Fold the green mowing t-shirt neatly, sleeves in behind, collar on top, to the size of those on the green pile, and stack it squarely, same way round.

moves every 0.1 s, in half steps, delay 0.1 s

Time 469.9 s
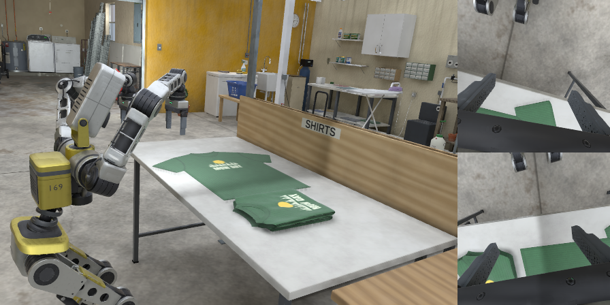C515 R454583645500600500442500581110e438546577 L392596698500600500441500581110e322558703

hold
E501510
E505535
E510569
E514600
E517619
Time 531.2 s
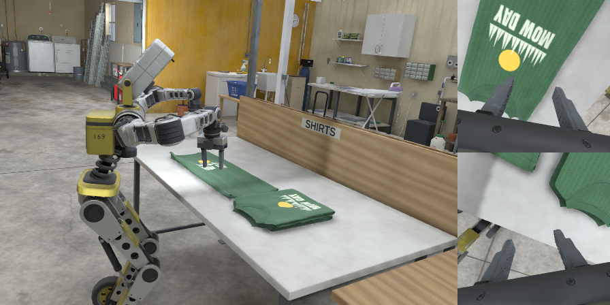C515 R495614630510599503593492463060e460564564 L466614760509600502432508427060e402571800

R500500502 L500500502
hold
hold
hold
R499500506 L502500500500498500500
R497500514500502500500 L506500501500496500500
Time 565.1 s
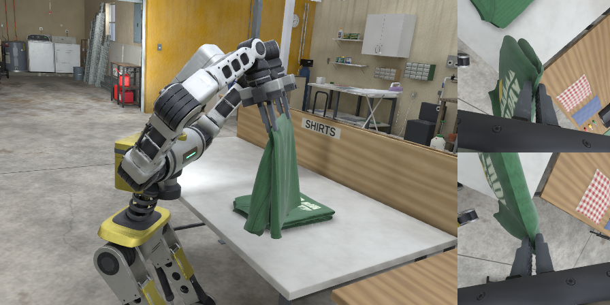C515 R539547518536593490589463473007e481528471 L553547570536593490589463473008e522525640

B511501585
B510500583
B510500580
B509501578
B509501574
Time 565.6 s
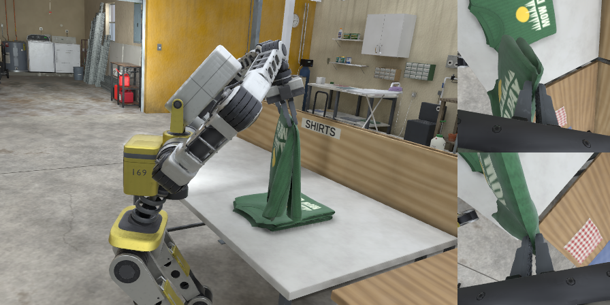C515 R556547547537593502593463502007e515528484 L553547600537593502593463502008e503525657

B509501570
B508500566
R500500498 L500500498 B507500561
B507500556
B506500550
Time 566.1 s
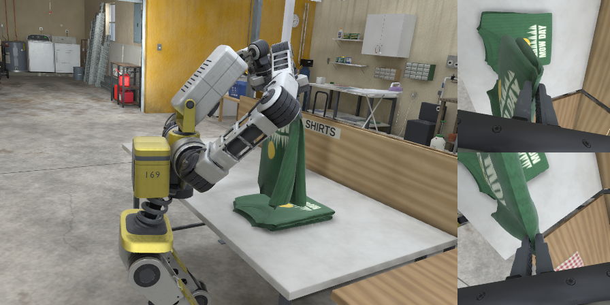C515 R563547573535593511590463525007e539528503 L547547624535593511590463525008e483525667

B506500544
B505501537
B504501531
R501500498 B503500524
R499500497 L501500498 B502500517
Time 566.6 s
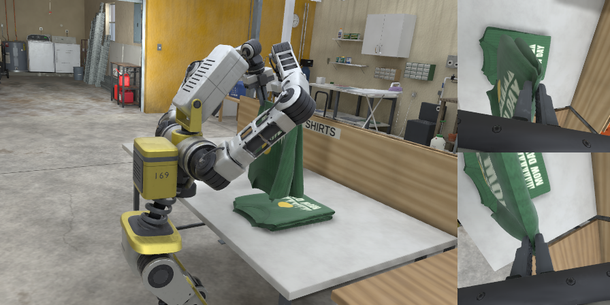C515 R564547590533593516585463539007e551528517 L540547638533593516585463539008e470525670

R500500496 L502500496 B501500510
hold
hold
hold
hold
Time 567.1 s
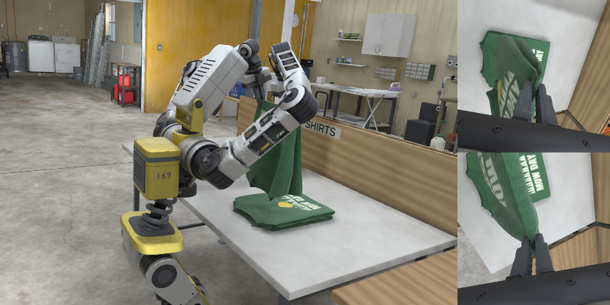C515 R563547593533593517583463541007e553528519 L538547640532593518583463542008e468525671

hold
hold
hold
hold
hold
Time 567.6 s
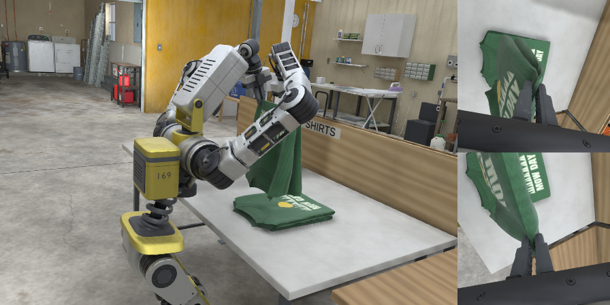C515 R563547593533593517583463541007e553528519 L538547640532593518583463541008e468525671

hold
hold
hold
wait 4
R498500499 L498500499
R496500498 L496500498
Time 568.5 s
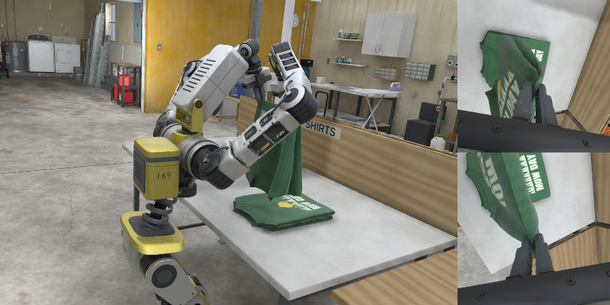C515 R563547593533593517583463541007e553528519 L538547640532593518583463542008e468525671

R493500496 L491500495
R490500497500498500500 L487500495
R487500495 L483500493500498500500
R485502494499498502500 L481502492499498502500
R484504492499498502500 L480502491499498502500
